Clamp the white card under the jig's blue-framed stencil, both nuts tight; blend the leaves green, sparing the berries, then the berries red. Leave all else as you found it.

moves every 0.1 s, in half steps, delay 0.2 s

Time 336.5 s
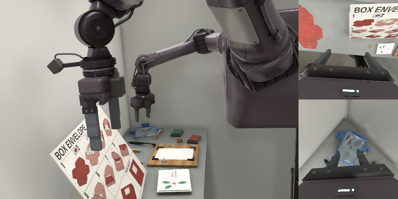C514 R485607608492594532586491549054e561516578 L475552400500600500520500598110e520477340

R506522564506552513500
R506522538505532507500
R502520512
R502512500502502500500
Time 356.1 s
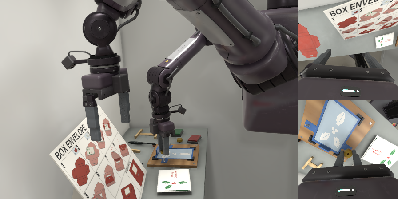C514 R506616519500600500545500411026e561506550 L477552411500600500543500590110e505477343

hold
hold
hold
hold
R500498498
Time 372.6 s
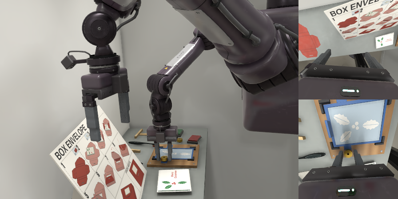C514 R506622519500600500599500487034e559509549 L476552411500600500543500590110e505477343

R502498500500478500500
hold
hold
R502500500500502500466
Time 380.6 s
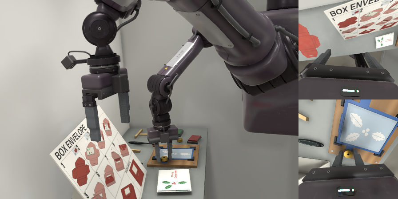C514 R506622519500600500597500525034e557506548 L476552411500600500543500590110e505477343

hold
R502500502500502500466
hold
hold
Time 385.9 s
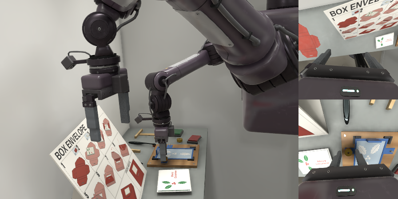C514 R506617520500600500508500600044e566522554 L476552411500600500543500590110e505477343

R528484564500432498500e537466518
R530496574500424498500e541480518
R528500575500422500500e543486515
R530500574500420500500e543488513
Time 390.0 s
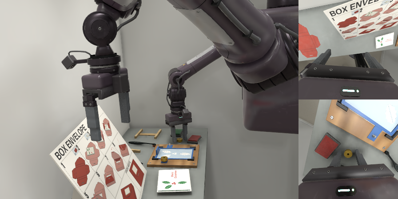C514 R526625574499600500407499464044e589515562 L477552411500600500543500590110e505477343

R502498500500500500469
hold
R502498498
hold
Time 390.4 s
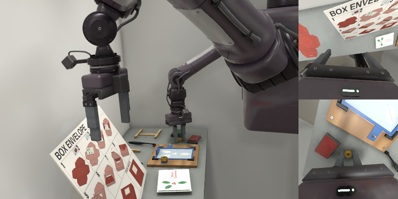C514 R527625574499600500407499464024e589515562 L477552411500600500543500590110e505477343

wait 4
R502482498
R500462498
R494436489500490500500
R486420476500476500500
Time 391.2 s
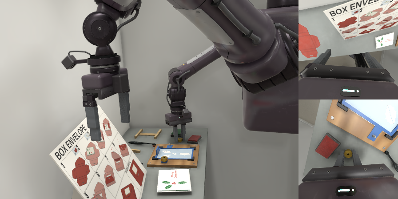C514 R527624574500600500407500464024e589515562 L476552411500600500543500590110e505477343

R468442448500452500500
R452480427500430500500
R452508427502430500500
R463522443500444500500
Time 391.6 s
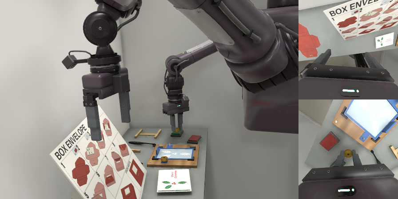C514 R523611568499600500416499447024e590510562 L477552411500600500543500590110e505477343

R479530467500466500500
R494532489500488500500
R504520497
hold
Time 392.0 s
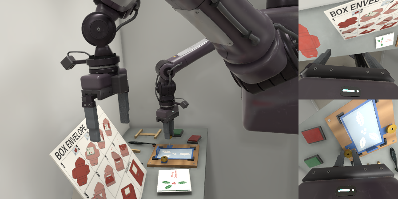C514 R514616556500600500446500416024e579511559 L476552411500600500543500590110e505477343

hold
hold
hold
hold
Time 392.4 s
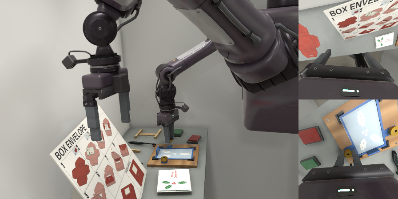C514 R514618556500600500446500416024e579511559 L477552411500600500543500590110e505477343

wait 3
R504504499
R504508499
R504508499
R502506498
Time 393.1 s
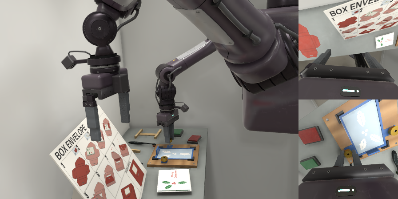C514 R514618556500600500445500416024e579511560 L477552411500600500543500590110e505477343

R502504498
hold
hold
R502504498
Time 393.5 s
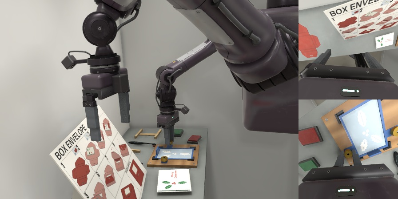C514 R514620556500600500445500416024e579512559 L476552411500600500543500590110e505477343

R502508498
R502506500
hold
hold
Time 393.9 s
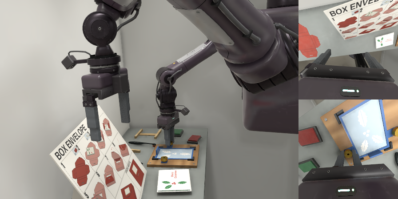C514 R514621556500600500445500416024e578513559 L477552411500600500543500590110e505477343

hold
R502500498500540500500e496504499
R502500498500582500500
R502500498500598500500
R502502498500600500500
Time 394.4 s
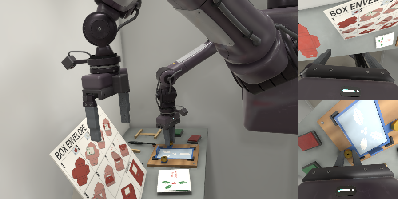C514 R514621556500600500429500429024e578513559 L477552411500600500543500590110e505477343

R502502500500600500500e498514500
R502502500500600500500
R502502500500598500500
R502502500500598500500
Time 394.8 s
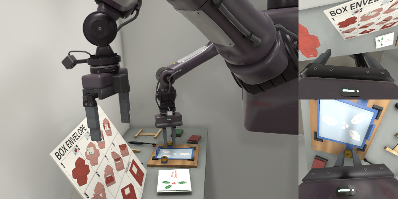C514 R514621556500600500400500506024e580517560 L477552411500600500543500590110e505477343

R504502499500600500500
R504502499500600500500e502514500
R504502497500600500500
R504502497500600500500
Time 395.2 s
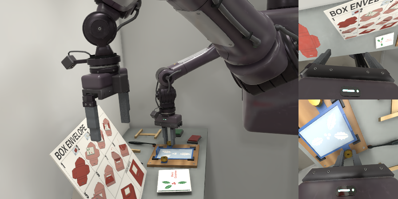C514 R514621556500600500424500565024e581520560 L476552411500600500543500590110e505477343

R504502497500598500500
R504502497500598500500e500510498
R504502497500600500500
R506502497500600500500
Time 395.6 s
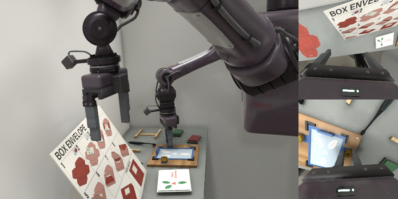C514 R514621556500600500498500600024e582523560 L476552411500600500543500590110e505477343

R506502497500600500500
R505502495500598500500e498512498
R503502495500598500500
R503502495500592500500
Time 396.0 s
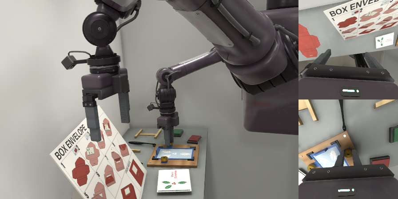C514 R514621556499600500567500574024e583526560 L476552411500600500543500590110e505477343

R503502495500558500500
hold
R503502495498504500500
hold
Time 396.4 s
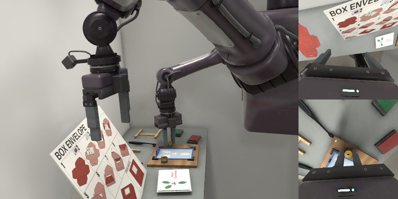C514 R514621556500600501592500539024e584528560 L477552411500600500543500590110e505477343

hold
R503502495500500500510
hold
hold
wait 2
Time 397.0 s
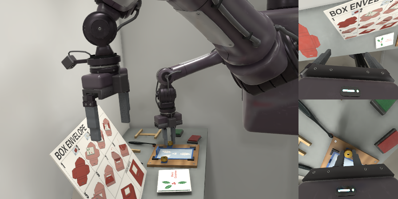C514 R514621556500600500593500538024e584528560 L477552411500600500543500590110e505477343

hold
R502498498500492500500
R502498498500454500500
R502498500500414500500e490486500
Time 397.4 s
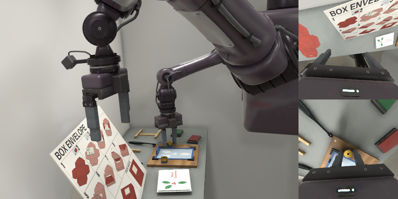C514 R514622556500600500592500539034e584528560 L476552411500600500543500590110e505477343

R502498500500396500500
R502498498500392500500
R502498498500392500500
R500498500500392500500e486484498
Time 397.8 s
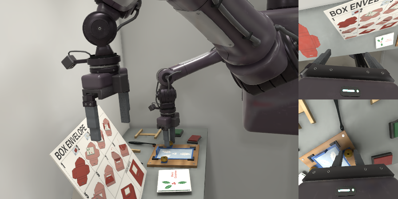C514 R514622556500600500551500586034e583526560 L476552411500600500543500590110e505477343

R502498500500392500500
R502498500500392500500
R502498498500392500500
R502498500502392500500e491484497
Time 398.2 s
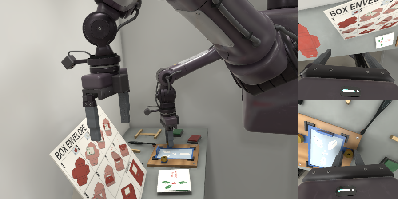C514 R514622556500600500471500596034e582523560 L476552411500600500543500590110e505477343

R502498500500392502500
R502498498500392500500
R504500497500392500500e486484498
R502500498500392500500
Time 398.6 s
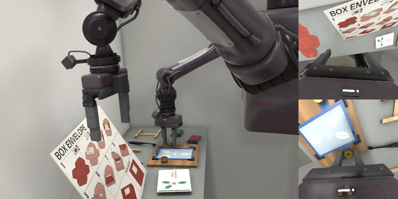C514 R514622556500600500410500544034e581520560 L476552411500600500543500590110e505477343

R502498500500394500500
R502498500500394500500
R502498500500392500500e485478496
R502498500500392500500
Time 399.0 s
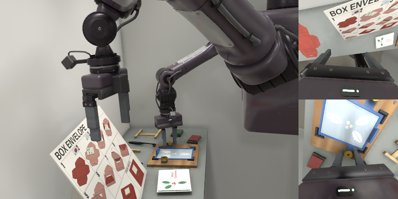C514 R514622556500600500407500464034e579516560 L476552411500600500543500590110e505477343

R500498500500392502500e491492497
R502498498500392500500
R504498499500392500500e496502499
R502498500500392500500
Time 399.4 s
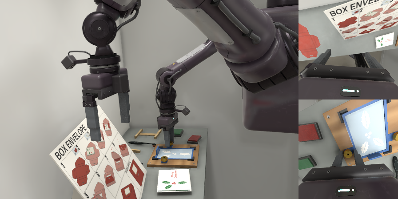C514 R514622556500600500463500407034e578513559 L476552411500600500543500590110e505477343

R502500500500392500500e496504499
R500498498500392500500
R504498497500392500500e496504499
R502496498500392500500
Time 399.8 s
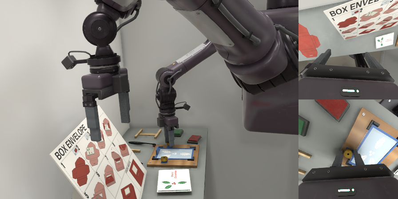C514 R514622556500600500543500410034e578512559 L477552411500600500543500590110e505477343

R504500499500394500500
R502500500500400500500
R500498498500438500500
R502498498500478500500
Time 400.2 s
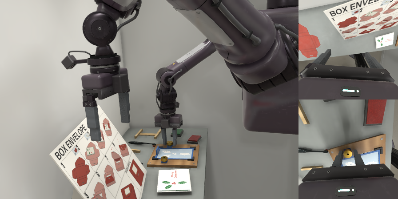C514 R514622556500600500595500469034e577511559 L477552411500600500543500590110e505477343

R502498500
hold
hold
hold
R502498498500500500466
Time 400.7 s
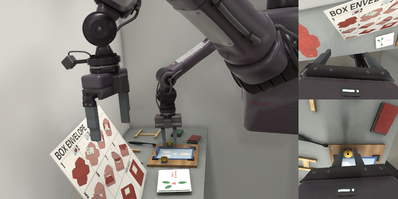C514 R514622556500600500599500487034e576510558 L477552411500600500543500590110e505477343

hold
hold
hold
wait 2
R504498499500526500500
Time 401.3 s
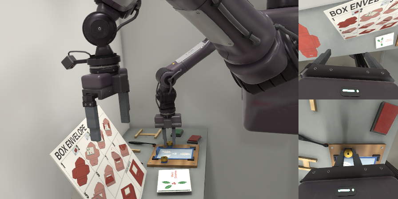C514 R514622556500600500599500487025e576510558 L476552411500600500543500590110e505477343

R504498499500568500500
R504498499500598500500
R504498499500606500500
R504498499500606502500
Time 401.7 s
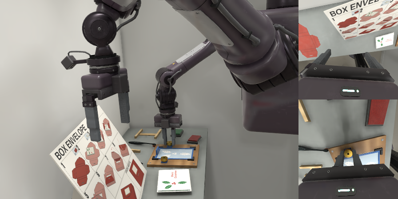C514 R514622556500600500584500446025e578512559 L476552411500600500543500590110e505477343

R504498499500608502500
R504498497500608500500
R504498497500608500500
R506500497500606500500
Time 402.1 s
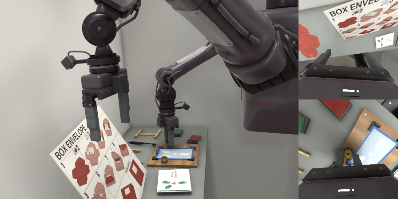C514 R514622556500600500528500404025e579516560 L476552411500600500543500590110e505477343

R506500497500606500500
R506500497500608500500e500514500
R505500495500608500500
R505500495500606500500
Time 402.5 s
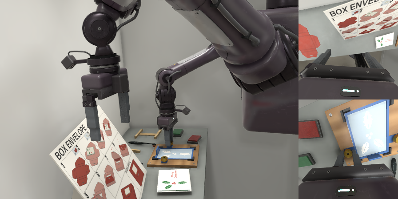C514 R514622556500600500449500414025e581520560 L476552411500600500543500590110e505477343

R503500495500606500500
R503500495500606500500e493514497
R503500495500608500500
R503500493500608500500
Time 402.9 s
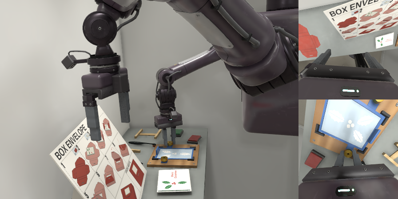C514 R514622556500600500401500488025e583524560 L477552411500600500543500590110e505477343

R503500493500606500500
R501500494500606500500e498508498
R501500494500608500500
R501500496500606500500
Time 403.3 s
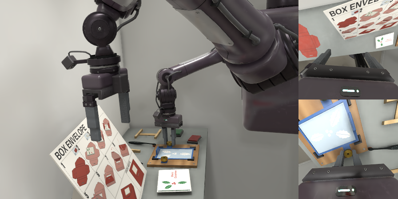C514 R514622556500600500417500556025e584526560 L477552411500600500543500590110e505477343

R501500496500606500500
R501500496500608500500
R499500496500608500500
R499500496500606502500e493510497
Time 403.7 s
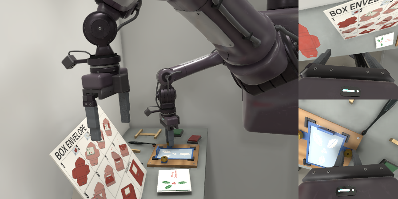C514 R515622556500600500485500599025e584529560 L477552411500600500543500590110e505477343

R499500496500606502500
R500500498500608502500
R500500498500608502500
R500500498500582502500
